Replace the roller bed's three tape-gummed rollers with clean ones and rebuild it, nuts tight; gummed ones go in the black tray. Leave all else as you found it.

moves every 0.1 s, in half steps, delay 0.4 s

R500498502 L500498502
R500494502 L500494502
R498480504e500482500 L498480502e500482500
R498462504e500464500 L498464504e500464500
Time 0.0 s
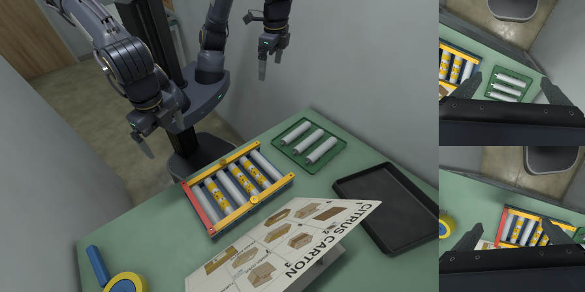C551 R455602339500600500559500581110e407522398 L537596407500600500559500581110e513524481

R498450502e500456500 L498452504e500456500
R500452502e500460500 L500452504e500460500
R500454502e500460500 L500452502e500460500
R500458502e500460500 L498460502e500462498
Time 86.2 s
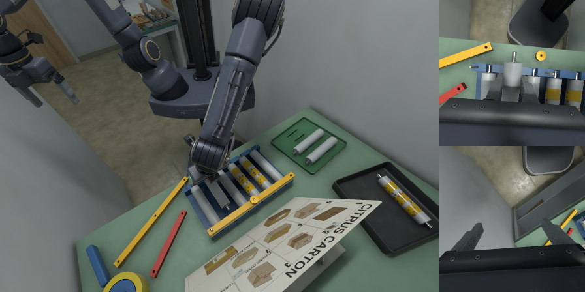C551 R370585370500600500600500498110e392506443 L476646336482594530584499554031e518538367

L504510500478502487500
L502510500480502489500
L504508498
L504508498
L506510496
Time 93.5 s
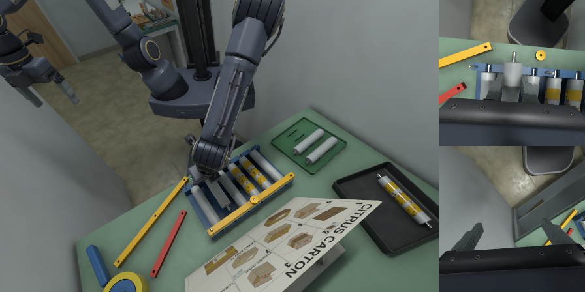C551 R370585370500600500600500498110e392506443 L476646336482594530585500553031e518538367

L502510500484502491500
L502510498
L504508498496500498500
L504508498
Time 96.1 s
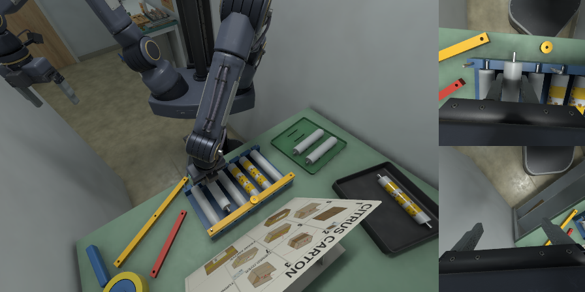C551 R370585370500600500600500498110e392506443 L476650335490598515585500552031e512535370

L500498504
hold
L502498502
hold
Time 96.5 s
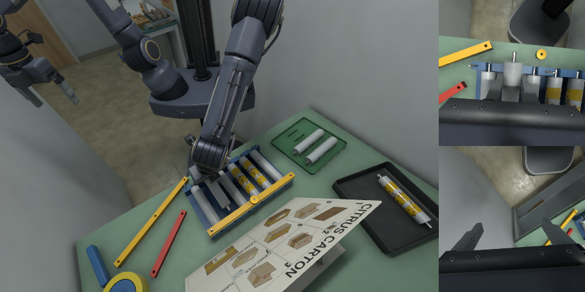C551 R371585370500600500600500498110e391506443 L476646335482594530585500553031e517538367

L502500502
L504506500
L504510500498498500500
L504510498
L504508500
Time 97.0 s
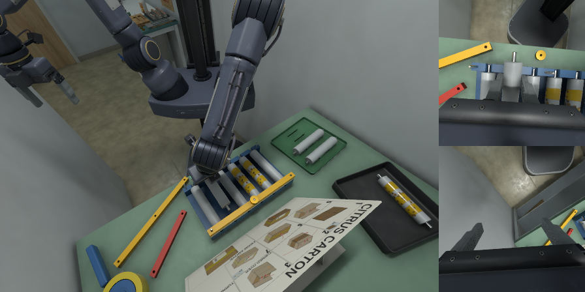C551 R370585370500600500600500498110e392506443 L476646336482594530585499553031e517538367

L504508498
L504508498
L504508498
L504508498
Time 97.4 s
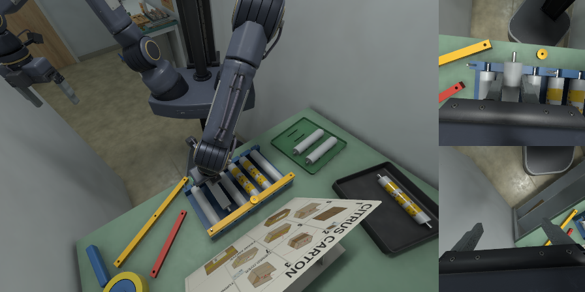C551 R370585370500600500600500498110e392506443 L476648335482594529584500554031e517539367

L504508496
L506504494
L508502494
L508500494
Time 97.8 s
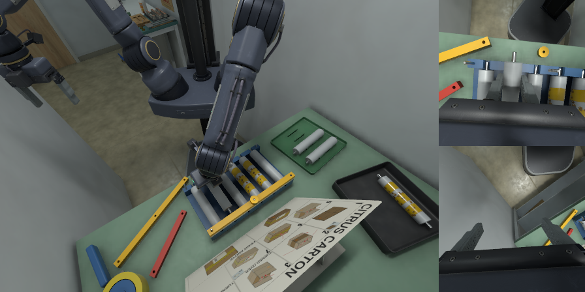C551 R370585370500600500600500498110e392506443 L477651335482594529584500554031e517540366

L506500494
L508500492
L508500492
L508498492
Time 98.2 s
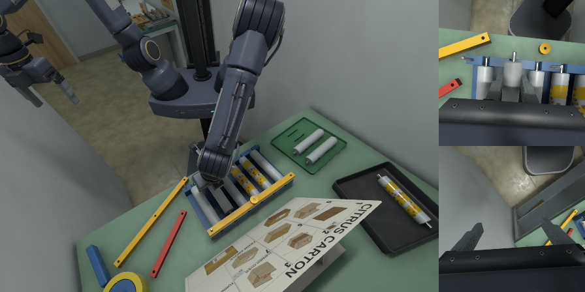C551 R370585370500600500600500498110e392506443 L478652333481594529584500554031e518542365

L506500494
L504502498498498498500
L502504500494498496500
L502506502492500496500
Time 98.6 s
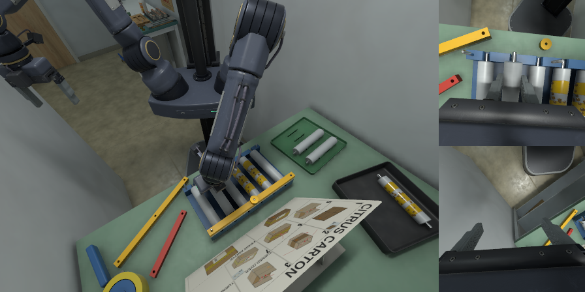C551 R370585370500600500600500498110e392506443 L479652331482594529584500554031e518543364

L504508502492500494500
L502510502492500494500
L502510502492498494500
L502510502492498494500
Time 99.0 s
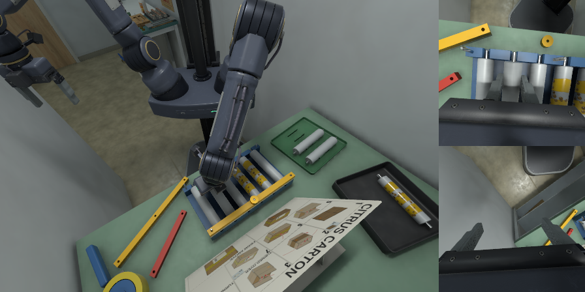C551 R370585370500600500600500498110e392506443 L479653330483595527584500554031e518543364

L502510502492500494500
L502508502494500496500
hold
hold
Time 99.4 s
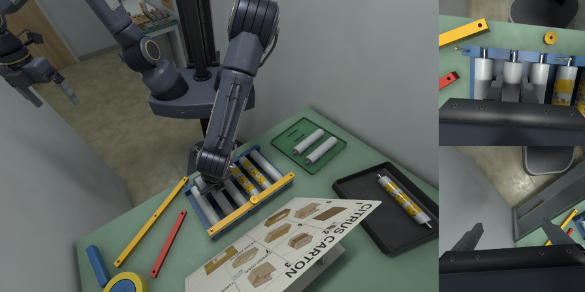C551 R370585370500600500600500498110e392506443 L480656330487597521584500554031e515542365

L502498502
hold
hold
L502498502498500500510
L502498502498500500508
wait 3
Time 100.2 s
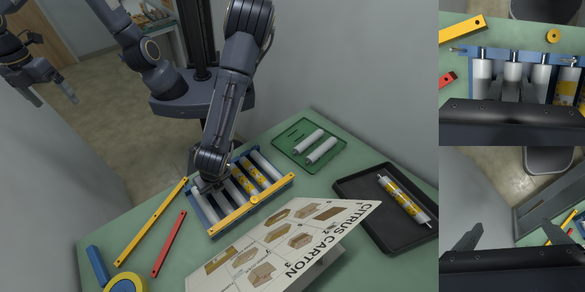C551 R370585370500600500600500498110e392506443 L480657330489598518584500554031e513542365

L500484502
L500468502
L502456502
L502450502
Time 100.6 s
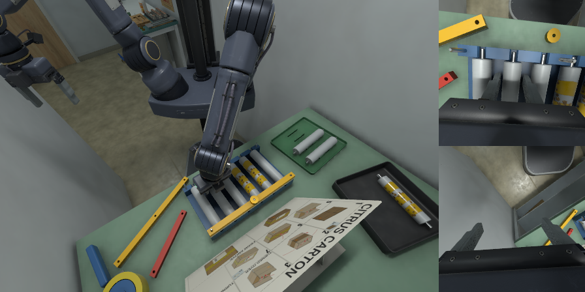C551 R370585370500600500600500498110e392506443 L480657330489598517584500554039e513541365

L502446502
L504448504
L518456511492500494500
L537468521482500489500
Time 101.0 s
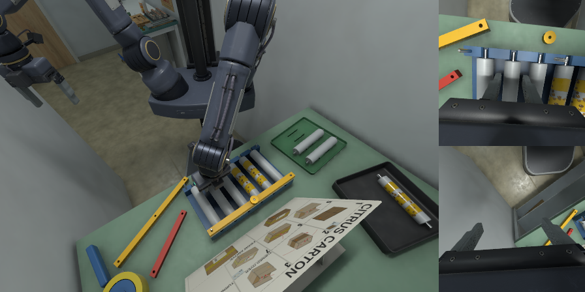C551 R370585370500600500600500498110e392506443 L480653330489598517584500554039e514538368

L547480531476500485500
L555490534473500483500
L557496534473500483500
L557500534471500483500
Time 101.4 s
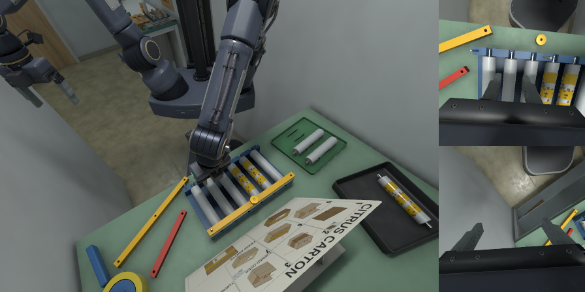C551 R370585370500600500600500498110e391506443 L480642330490598516584500554039e515530373

L553510532473500483500
L547518529478500485500
L531524519486500488500
L512528510
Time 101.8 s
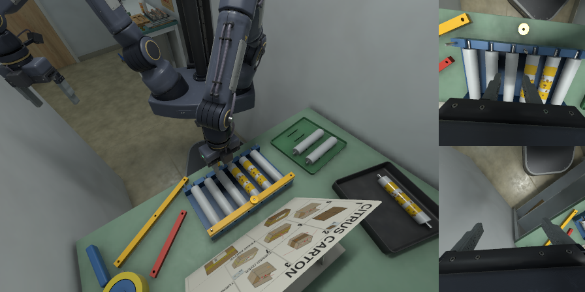C551 R370585370500600500600500498110e391506443 L492638338503600495584500554039e513519385

L504520504498500498500
L502508502
hold
hold
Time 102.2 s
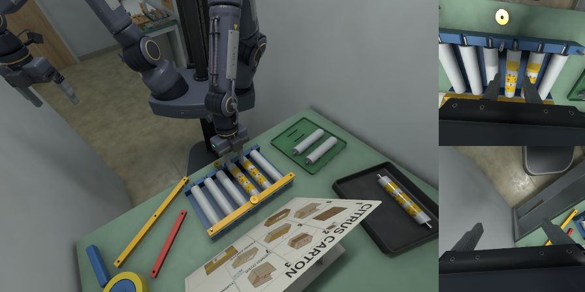C551 R370585370500600500600500498110e391506443 L502642343513597479584500554039e503516392

hold
hold
hold
L500498502
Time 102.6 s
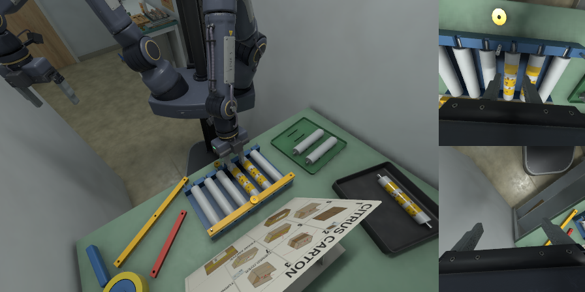C551 R370585370500600500600500498110e391506443 L502645344514597478584500554039e500518391

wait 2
L502518502
L502538502
L500544502
L500540502
L502534502
L502526502
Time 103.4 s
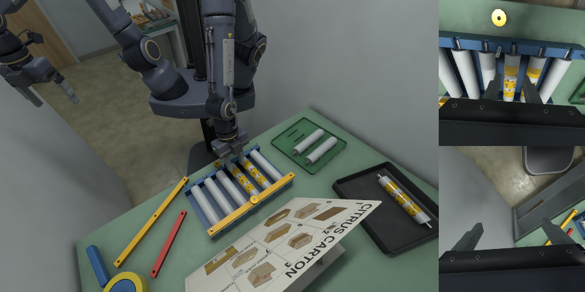C551 R370585370500600500600500498110e391506443 L502648344514597478584500554039e499519390

L502512502
hold
hold
hold
